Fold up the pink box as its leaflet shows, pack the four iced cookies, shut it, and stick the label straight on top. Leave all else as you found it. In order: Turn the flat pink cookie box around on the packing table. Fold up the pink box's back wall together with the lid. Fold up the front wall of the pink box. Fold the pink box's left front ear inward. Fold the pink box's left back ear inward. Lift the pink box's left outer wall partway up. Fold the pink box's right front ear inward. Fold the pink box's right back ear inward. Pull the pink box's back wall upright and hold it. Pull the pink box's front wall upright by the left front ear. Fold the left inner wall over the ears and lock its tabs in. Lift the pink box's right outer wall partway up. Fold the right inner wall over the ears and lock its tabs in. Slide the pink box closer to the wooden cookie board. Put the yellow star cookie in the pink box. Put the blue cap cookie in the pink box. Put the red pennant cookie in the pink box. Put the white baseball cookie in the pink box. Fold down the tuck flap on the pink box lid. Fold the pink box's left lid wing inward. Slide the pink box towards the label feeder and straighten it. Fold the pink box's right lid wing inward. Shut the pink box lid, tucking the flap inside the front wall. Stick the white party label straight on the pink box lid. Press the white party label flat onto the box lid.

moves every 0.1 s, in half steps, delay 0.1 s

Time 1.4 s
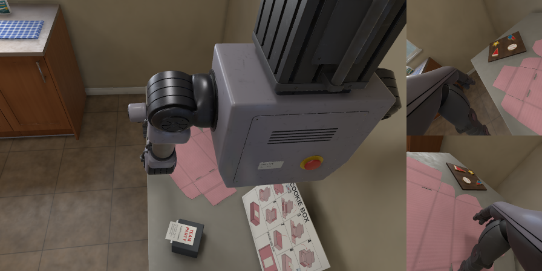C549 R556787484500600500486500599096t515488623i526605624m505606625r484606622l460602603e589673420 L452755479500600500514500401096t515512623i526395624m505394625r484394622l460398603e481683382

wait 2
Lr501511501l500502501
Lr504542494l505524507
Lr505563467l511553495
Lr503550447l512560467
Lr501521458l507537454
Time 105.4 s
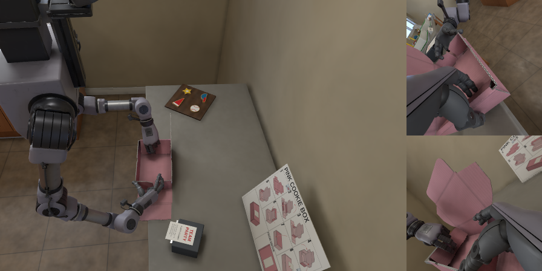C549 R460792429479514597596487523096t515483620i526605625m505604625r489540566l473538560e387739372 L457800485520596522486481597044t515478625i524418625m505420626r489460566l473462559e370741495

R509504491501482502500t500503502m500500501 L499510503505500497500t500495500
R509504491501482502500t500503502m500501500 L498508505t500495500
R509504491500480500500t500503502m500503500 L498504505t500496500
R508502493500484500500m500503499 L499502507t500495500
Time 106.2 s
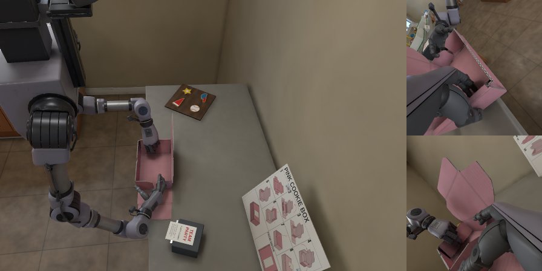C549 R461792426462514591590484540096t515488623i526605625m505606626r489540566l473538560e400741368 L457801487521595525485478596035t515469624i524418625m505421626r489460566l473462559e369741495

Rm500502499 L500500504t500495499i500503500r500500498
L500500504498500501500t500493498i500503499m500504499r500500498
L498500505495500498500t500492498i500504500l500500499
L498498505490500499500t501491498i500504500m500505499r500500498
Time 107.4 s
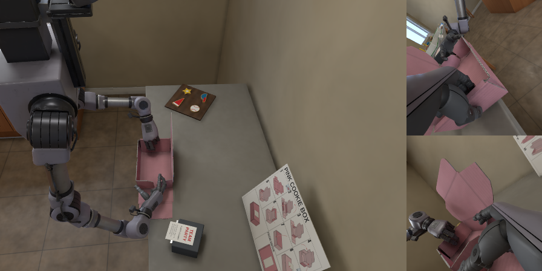C549 R461792426462514591590484540096t515488623i526605625m505607625r489540566l473538560e400741368 L457800489524597508485496599022t515465623i523427625m505429624r488458560l473461555e368740503

Lt502479492i500506499m500506498l500500499
Lt502478492i500506499m500506499
R502502499 Lt502477491i500505499m500506499r500501500
Lt502476490i500505499m500506499
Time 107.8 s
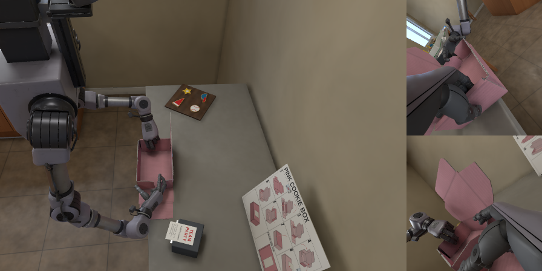C549 R461792426462514591590485540096t515488623i526605625m505607625r489540566l473538560e400741368 L457800489524597506485498599016t516462623i522431624m505432624r488457560l473461554e368740504

Rm500499500 Lt502475489i500506499m500507498
L500502496503500501500t502474489i500506499m500508498r500501499
L499504494513500502500t502473488i500506499l500499499
L501506493521498505500t502473487m500506498
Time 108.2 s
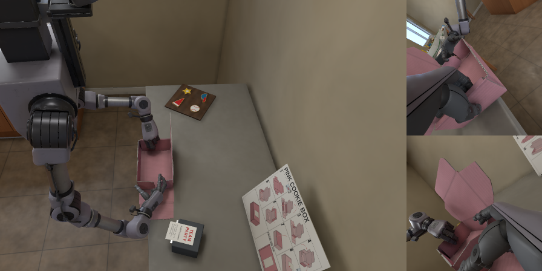C549 R461792426462514591590485540096t515488623i526605625m505607625r489540566l473538560e400741368 L457800489524597509486495599011t515460623i522434624m505435624r488457559l473461554e368740503

Rm500498500 L500508491525498505500t502473486m500506497
L501508493521500505500i500505498m500507497
L498506496506500503500t503473486i500507498
L497504499494498501500t503473485l500500499
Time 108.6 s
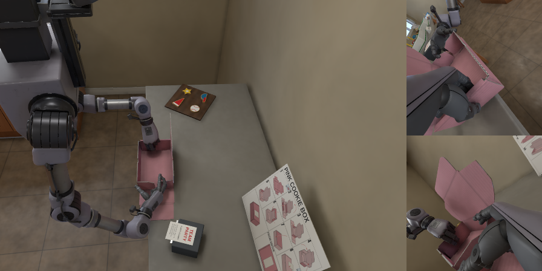C549 R461792426462514591590485540096t515488623i526605625m505607625r489540566l473538560e400741368 L457801488522595524486479597008t515458623i522434624m505435623r488458558l472461553e369741497

L496504502490498499500t503472484i500508498m500509497r500500499
L497504504490500499500t503471484i500508498
L497502504488500499500t504470483m500509497
L497502504487500500500t504469482i500509498
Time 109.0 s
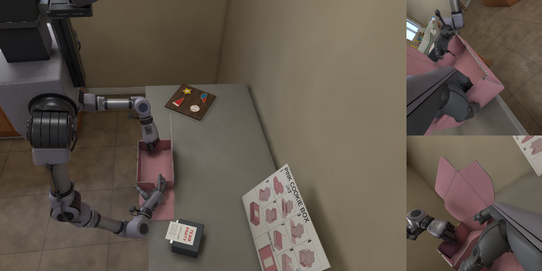C549 R461792426462514591590485540096t515488623i526605625m505606625r489540566l473538560e400741368 L457801488523596517486486598008t515458623i522435624m505435623r488457557l472461552e368741499

Rm500499501 L497500504486500499500t504468481i500509497m500510496r500501500
L500500504487498498500t504467480i500509497m500510496l500500499
L500500504486498499500i500510497m500511496r500501499
L499500503488498499500t505465478l500499499
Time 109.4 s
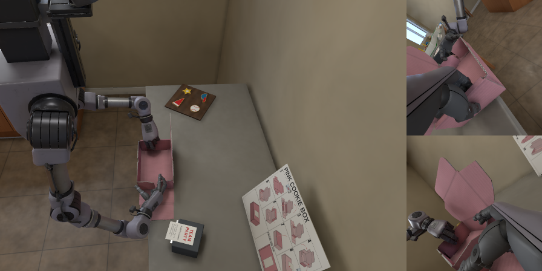C549 R461792426462514591590485540096t515488623i526605625m505607625r489540566l473538560e400741368 L457800489524597509486495599007t514458623i522436624m505436624r488456558l472461552e368740503

Rm500498501 Lt505464477m500511495r500501499
Li500510497
hold
Rm500497500 Lt506463477
L500500500491500505500t505468481i500508498m500509496
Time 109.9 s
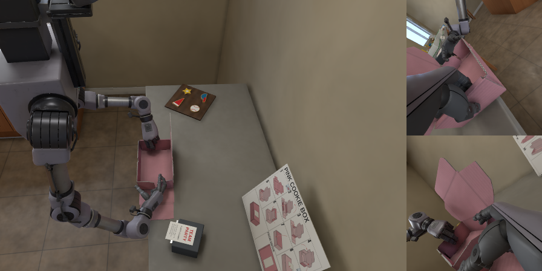C549 R461792426462514591590485540096t515488623i526605625m505607626r489540566l473538560e400741368 L457800489524597507485496599007t514458623i522436624m505436624r488455558l472460551e368740504

L503498501480500513500t504471484i500506498m500508497
L505496502472500520500t504472485i500504498m500506497
L505494502469500522500t503473486i500503499m500505498
L505496502471500522500t504474486i501502499m500504498
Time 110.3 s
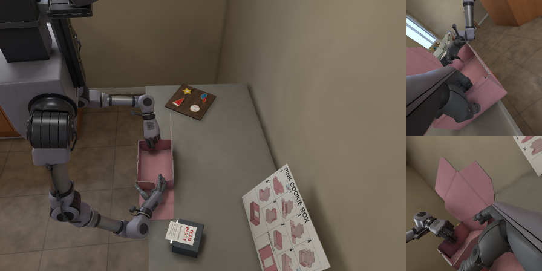C549 R461792426462514591590485540096t515488623i526605625m505606625r489540566l473538560e400741368 L457800489515599495487507599007t513459623i522437623m505437624r488455557l472460551e373740506

L503500501476500520500t505473486i501502499
L503506501483500514500t505471486i500505499m500508497
L502512499490500507500i500505499
L501518497t506472487i500505499
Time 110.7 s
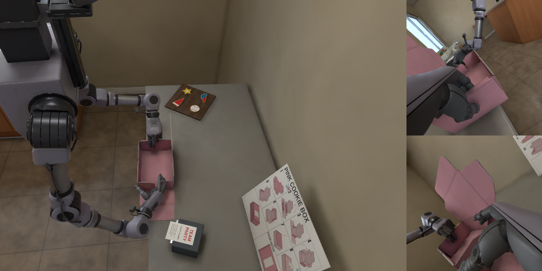C549 R461792426462514591590485540096t515488623i526605625m505606625r489540566l473538560e400741368 L457799489505598481487520597007t512458623i522436624m505436624r488455558l472460551e380740509

L499524498t506474488i499508498m500510496
L499530498
L499534498
L499538498t505474488
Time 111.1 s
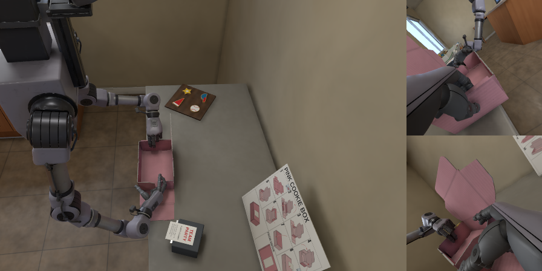C549 R461792426462514591590485540096t515488623i526605625m505606625r489540566l473538560e400741369 L458799488507598479488521597007t513458623i522437624m505436624r488455558l472460551e380740509

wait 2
L499538498t503484494i500504499m500506498r500501499
L499540498t500497499i500501500m500501500r500500501
Lt500501500i500499500m500499500r500500501
Lr500500501
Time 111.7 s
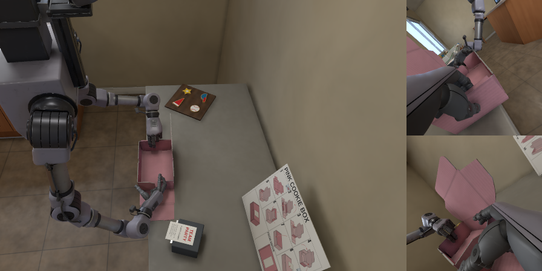C549 R461793427462514591590485540096t515488623i526605625m505606625r489540566l473538560e400741369 L458799488508597479488522597008t513459624i522436624m505436625r488455558l472460551e380740509

Lt500500499i500499500m500499500r500500501
L499538498t500500499i500499500m500499500r500500501
L498528496506498515500t500503500i500496500m500496500
L498518496510498515500t501512500i501491501m500492500r500502503l500501503
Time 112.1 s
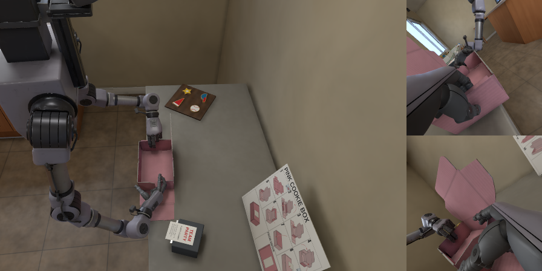C549 R461793427462514591590485540096t515488623i526605625m505606625r489540566l473538560e400741369 L458799488509597479488522597012t513462623i522435624m505434625r488455558l472460551e380740509

L500510496512498514500t502520500i501487501m500489500r500504507l501502505
L499502494511498512500t501515501m500492501l501502506
L499492494510498510500i500496501m500497501r500501507
L499486494510500506500m500501500r500502507l500501503
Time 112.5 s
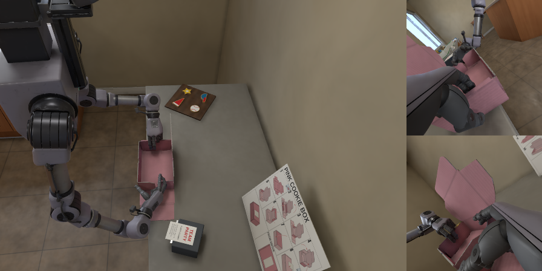C549 R462792426462514591590485540096t515488623i526605625m505606625r489540566l473538560e400741368 L458798488504599486485514598041t515479624i523422625m505424625r489459563l473462557e380740508

L499490498506500503500t501500500i500502500m500502500r500501504
Rm500499501 Li500502500m500502500r500501500
Li500503500m500502500l500500501
Rm500499500 Li500503500
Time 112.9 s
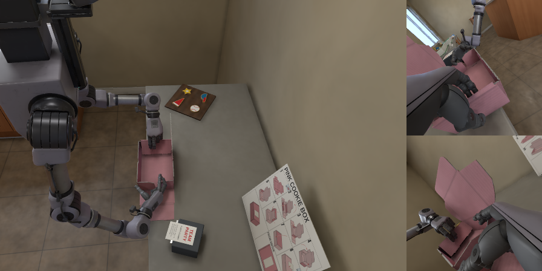C549 R461792426462514591590485540096t515488623i526605625m505606626r489540566l473538560e400741368 L458796487502599490485511598041t515480624i523424626m505425625r489460567l473463559e380741508

Rm500499500 Lt500503500i500499500m500499500
L498504496507502496500m500499500
L497506495514502492500
L498506492516500491500
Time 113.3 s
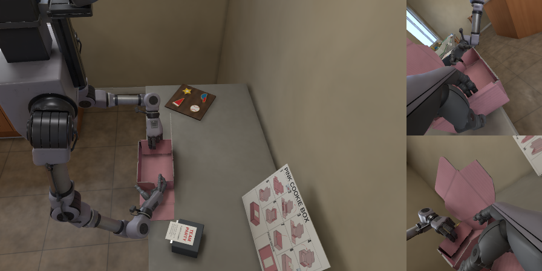C549 R462792426462514591590485540096t515488623i526605625m505606626r489540566l473538560e400741368 L457797487505600495486506599044t515482624i523423626m505424625r489460566l473463559e378741506

L499506494516500491500
Rm500500499 L499506494518500490500
L497506495518500490500i500501499
L497506495516500491500
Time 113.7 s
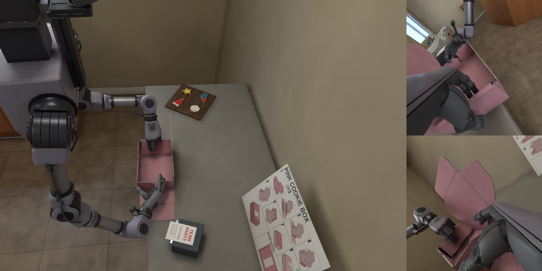C549 R461792426462514591590485540096t515488623i526605625m505606625r489540566l473538560e400741368 L458798486511599505486496599044t515482624i523423626m505424625r489460566l473463559e375741503

L499506494516502491500
Rm500500501 L499506494516502491500
L499506494518500490500
L499506494518500490500
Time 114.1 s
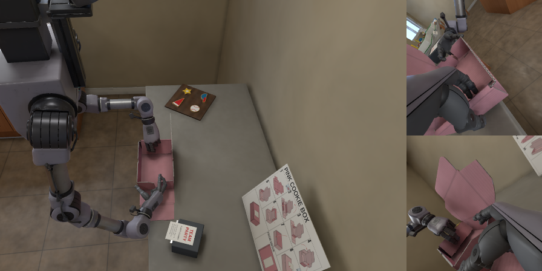C549 R461792426462514591590485540096t515488623i526605625m505607625r489540566l473538560e400741368 L457799485517597517486485598044t515482624i523423625m505424625r489460566l473463559e372741498

L497506495516502491500
L498504496i500500501
Rm500499501
hold
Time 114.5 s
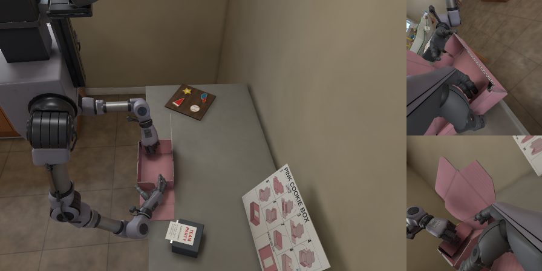C549 R461792426462514591590485540096t515488623i526605625m505607625r489540566l473538560e400741368 L457800485522594525486478596044t515482624i523423625m505424625r489460566l473463559e368741493

Rm500498500 Li500501500
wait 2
Li500501500
L502502499
hold
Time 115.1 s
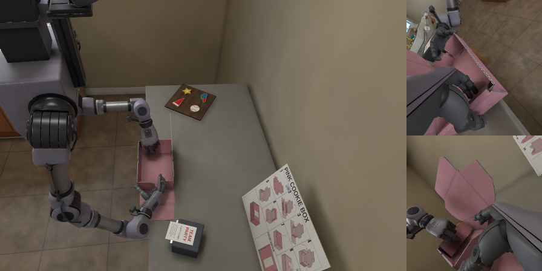C549 R461792426462514591590485540096t515488623i526605625m505606625r489540566l473538560e400741368 L457800485522594525486478596044t515482624i523423626m505424625r489460566l473463559e368741493

hold
Li500501500
hold
L501502502t500496500m500503500
Lt500495500m500505500
L499502503t500495500m500505500
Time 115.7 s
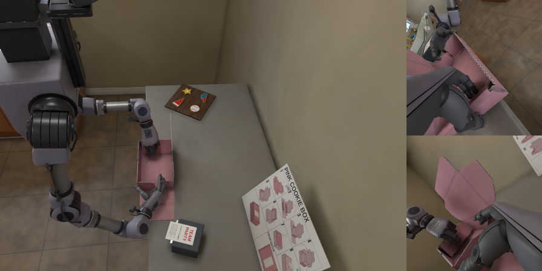C549 R461792426462514591590485540096t515488623i526605625m505606625r489540566l473538560e400741368 L458800485522594525486478596042t515481624i523423626m505425625r489460566l473463559e369741493

L499504503t500496500m500500499
L498504505t500496500m500499500
L498504505501498502500t500496500m500499500
Lt500496500
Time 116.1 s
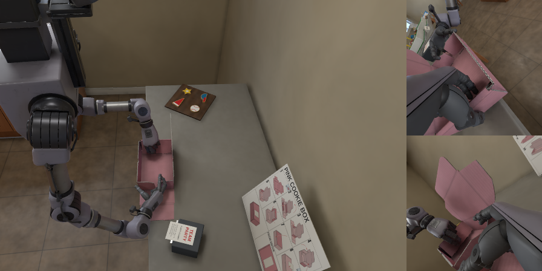C549 R461792426462514591590485540096t515488623i526605625m505606625r489540566l473538560e400741368 L458800485522594525485478596035t515475625i523423626m505426625r489460566l473463559e369741493

L499504503t500496500
L499504503t500496500
L499504503t500496500
L500502504t500500499i500501500
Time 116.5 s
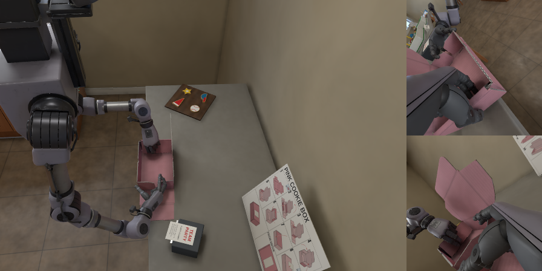C549 R461792426462514591590485540096t515488623i526605625m505606625r489540566l473538560e400741368 L458801486521594525485477596032t515471625i523423626m505426625r489460566l473463559e369741494

L498502505t501485495i499509499m500508498r500499498l500500499
Rm500499500 L499502507501500502500t503474490i499515497m500514496r500500497l500500497
Rm500500499 L499502507t502478492r500500497
Rm500501500 L498502505t503478492i499511498m500511497r500500497l500500497
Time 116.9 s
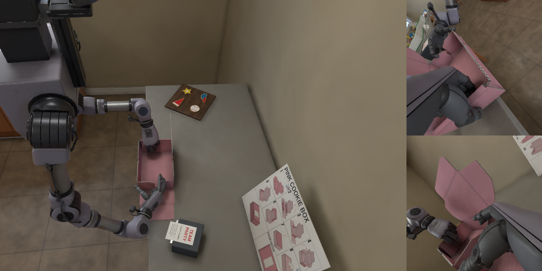C549 R461792426462514591590485540096t515488623i526605625m505606625r489540566l473538560e400741368 L457801487521594526486477596021t515466623i523430625m505431624r489459565l473463558e369741494

Rm500500501 L498500505t503476491r500500497l500500498
Rm500500501 Lt503475490i499509498m500510497r500500497l500499498
L500502504t503473489i499511497m500511496r500500497l500499498
L500502504496500500500t504473488i499512496m500513495r500500497
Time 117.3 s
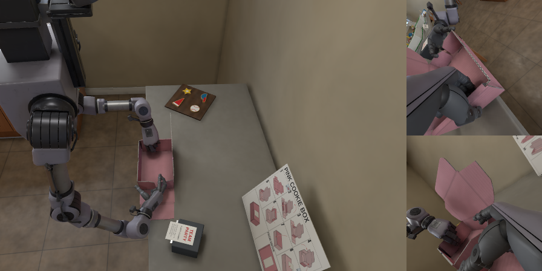C549 R461792426462514591590485540096t515488623i526605625m505607625r489540566l473538560e400741368 L457801487521594526486477596018t515465623i522431625m505432625r488458562l473462555e369741495

Rm500498500 L500500504492500498500t504472488i499513497r500500498l500499499
L500500504489500497500t504472487i499513497m500514495r500500498l500499499
L499498503487498498500t504472486i499514496m500515494l500499499
L499498503488498499500t504471486i499515496
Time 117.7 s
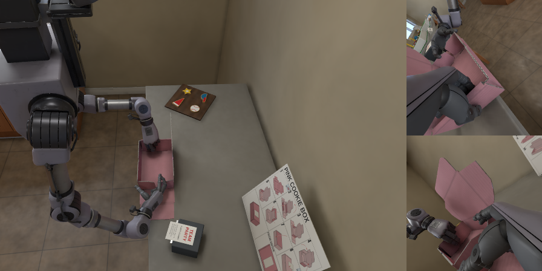C549 R461792426462514591590485540096t515488623i526605625m505606625r489540566l473538560e400741368 L457801488522595520486482597016t515463623i522432625m505433625r488457558l473461553e369741498

L499498503488500499500t505469485i499516495m500516493r500500499
L499498503487500498500
L499498503487500498500t505467483i499516495m500516493l500500499
L499498503488500499500
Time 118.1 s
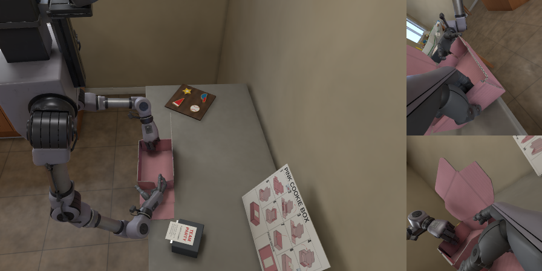C549 R461792426462514591590485540096t515488623i526605625m505606625r489540566l473538560e400741368 L457801488523597512485491599014t515462623i522433625m505434624r488457557l472461553e369741501

L502498504490498499500t505466481i499516494m500517492
L500498504490498499500t506465480i499516494r500501499
L498498501
Lt506463478i499516494m500517492l500499499
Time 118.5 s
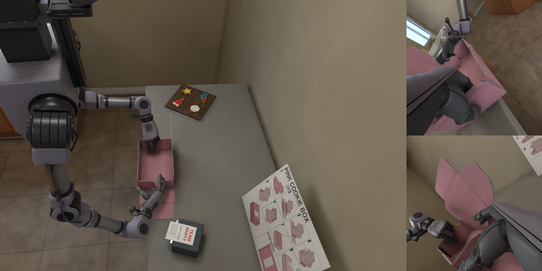C549 R461792426462514591590485540096t515488623i526605625m505606625r489540566l473538560e400741368 L457801489524597506485497599013t515462623i522435624m505435624r488456557l472461552e369740504

hold
hold
L500502496510500501500
L502504495520500503500
L501506493525500505500
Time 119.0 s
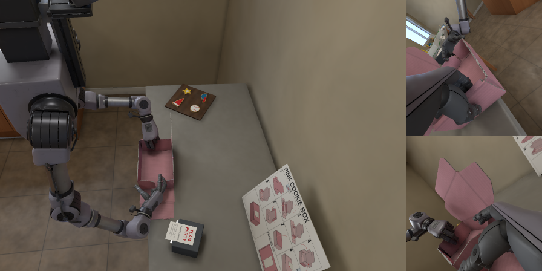C549 R461792426462514591590485540096t515488623i526605625m505606625r489540566l473538560e400741368 L457801489523597510486494599012t515462623i522435624m505435624r488457556l472460551e369740503

L500506496525500505500
L499504498513498502500
L498504501498498501500
L497502504493500499500
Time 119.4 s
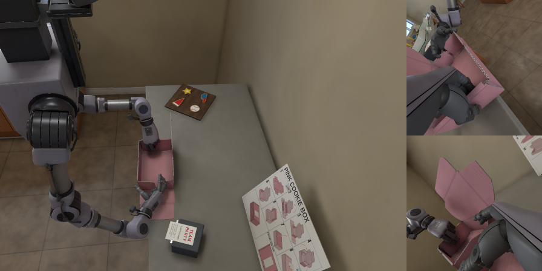C549 R461792426462514591590485540096t515488623i526605625m505606625r489540566l473538560e400741368 L457801488522595523485480597011t515462623i522436623m505436623r488457556l472460551e369741497

L497502504491500500500
L499500503490500499500
L500500504490500499500
L499500503490500499500
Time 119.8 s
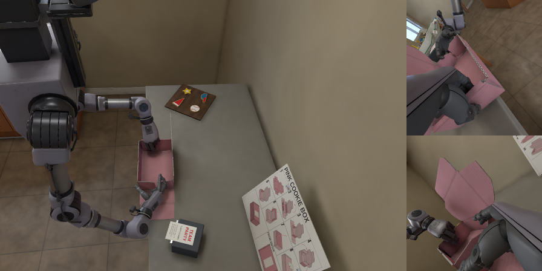C549 R461792426462514591590485540096t515488623i526605625m505606625r489540566l473538560e400741368 L457801488522596516485488598010t515461623i522436624m505436624r488457556l472460551e369741500

L499498503490500499500
L500498504490500499500
L500498504488498499500
hold
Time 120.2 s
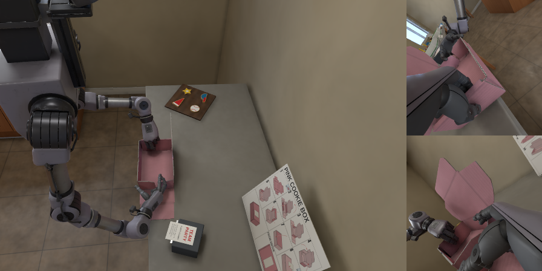C549 R461792426462514591590485540096t515488623i526605625m505606625r489540566l473538560e400741368 L457801489524597509486494599010t515461623i522436624m505436624r488456556l472460551e369740503

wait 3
Lt507463478i499513495m500515493
L499498498496500500500
L498498496
hold
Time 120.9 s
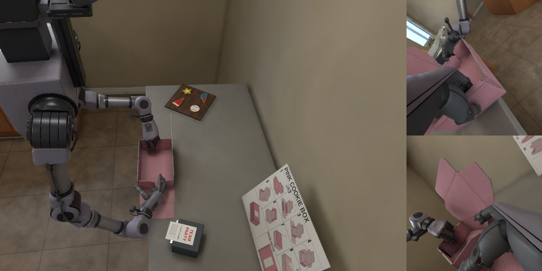C549 R461792426462514591590485540096t515488623i526605625m505607625r489540566l473538560e400741368 L457801489524597507486497599010t515462623i522436624m505437624r488456556l472460551e369740504

L501498497
hold
hold
Rm500498501
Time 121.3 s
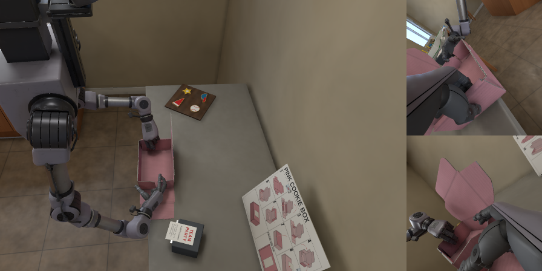C549 R461792426462514591590485540096t515488623i526605625m505607625r489540566l473538560e400741368 L457800488524597506486497599010t515461623i522436624m505437624r488456556l472460551e369740504

L501500497503498501500
L502502495514498501500
L501504493522500504500
L501506493525500505500
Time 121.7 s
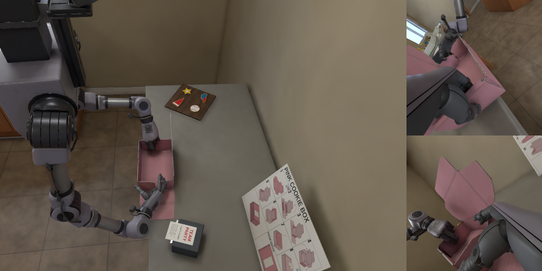C549 R461792426462514591590485540096t515488623i526605625m505606626r489540566l473538560e400741368 L457801488523596514486489598009t515460622i522436624m505437624r488457556l472460551e369741502

L500504496518498504500
L498502501504498503500
L497502504496500500500
L498500505490500499500
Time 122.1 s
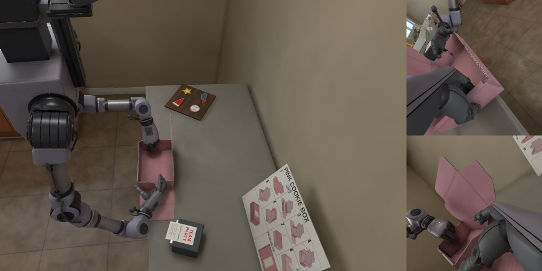C549 R462792426462514591590485540096t515488623i526605625m505606626r489540566l473538560e400741368 L457801488521595521486482597008t515460622i522437623m505437623r488457556l472460551e369741498

L497500504490500499500
Rm500499500 L497500504490500499500
L499498503490500499500
L500498504490498499500
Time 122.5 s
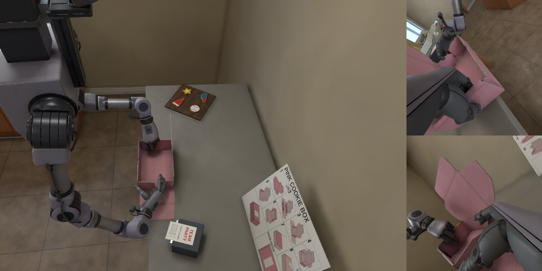C549 R462792426462514591590485540096t515488623i526605625m505606626r489540566l473538560e400741368 L457801488523596514486489598008t515460622i522437623m505437623r488456556l472460551e369741500

L500498504487498498500
L499496503486498499500
L499496503488498499500
Rm500498500 Lt506464478i499512496r500501499
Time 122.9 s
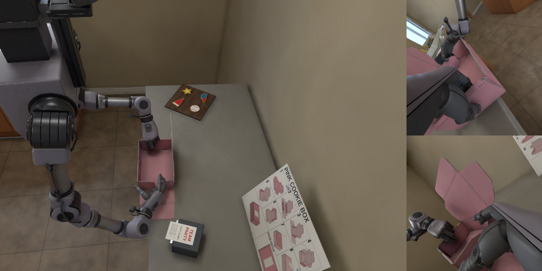C549 R461792426462514591590485540096t515488623i526605625m505607625r489540566l473538560e400741368 L457800488524597507486496599008t515460623i522437623m505438624r488456557l472460551e368740503

hold
hold
L504496498486500512500t504468482i500509497m500512494
L506492499477500524500t504471484i500508498m500510495
L509492500473500530500t504472486i500505499m500508497
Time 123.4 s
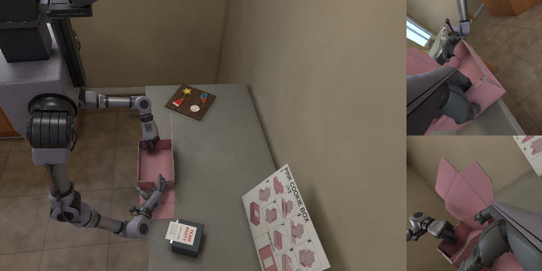C549 R461792426462514591590485540096t515488623i526605625m505607625r489540566l473538560e400741369 L457800488521598504486499599008t515461623i522438623m505438623r488456556l472460551e370740504

L505496497475500529500t504472486i500503499m500506497
L503504496484498520500t505472487i501502500m500505498
L501514497490498510500t506470486i501501500m500504498
L499518498i501501500
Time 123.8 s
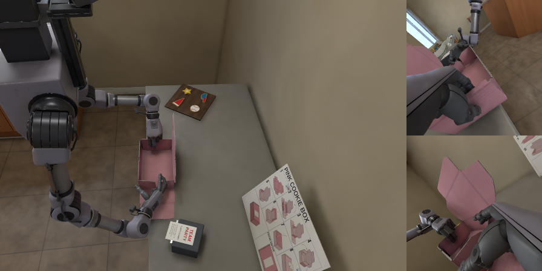C549 R462792426462514591590484540096t515488623i526605625m505607625r489540566l473538560e400741369 L458799488504599491486510599009t513463623i522439623m505439623r488456556l472460551e380741507

L496522500t506471486i500506498m500508497
L494526501t505472487i500507498
L494532501t504474489i499510497m500509497
hold
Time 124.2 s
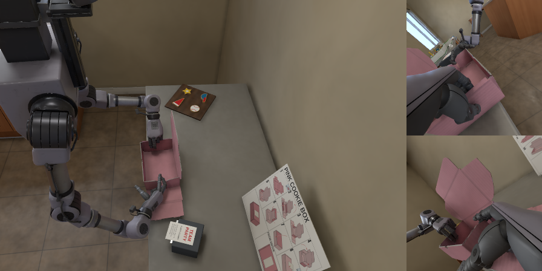C549 R461793426462514591590485540096t515488623i526605625m505605625r489540566l473538560e400741369 L458799487506599489487512598006t514461623i522439624m505441623r488456555l472460551e380740507

Rm500501500
hold
hold
L495532503t502487495i500503499m500503498
Rm500501500 Lt500501500i500501500m500501500r500500501
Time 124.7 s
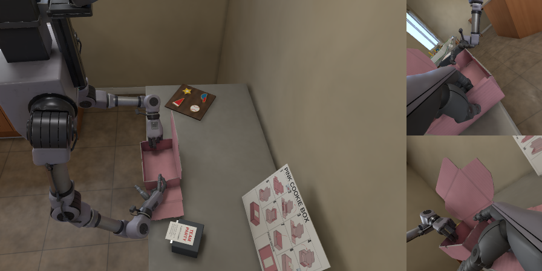C549 R461793426462514591590485540096t515488623i526605625m505605625r489540566l473538560e400741369 L458799487506599489487512598005t514461624i522441623m505442623r488456555l472460551e380741507

Li500499500m500499500r500500501
L493532504499498510500r500500501
Lt500499500i500499500m500499500
Lt500499499i500498500m500498500
Lt500503499i500495500m500495500
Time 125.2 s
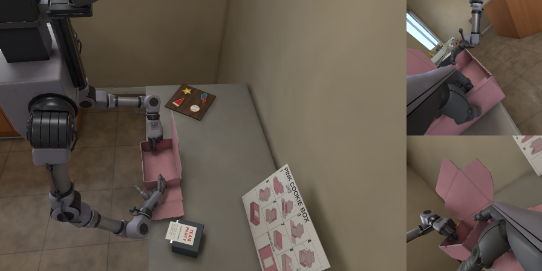C549 R461793426462514591590485540096t515488623i526605625m505606625r489540566l473538560e400741368 L459800487506599488487512598010t514465624i522439624m505440623r488457554l472460551e380741507

Lt501512499i501489501m500490501r500502507l500501504
Lt501517500i501486502m500487502r500503509l501503505
Lt501513501m500491502r500502510l501502506
Lt500505501i500496501m500496501r500501515l500501504
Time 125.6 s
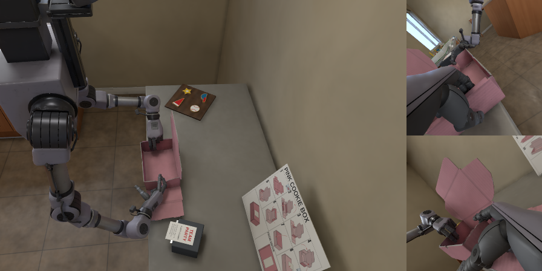C549 R461793426462514591590485540096t515488623i526605625m505606625r489540566l473538560e400741368 L459799487506599488487513598035t515478624i523427625m505429625r488458555l473462555e380741507

Lr500501515l500500503
Li500502500r500501514l500500502
Lt500499500r500499514
Li500502500
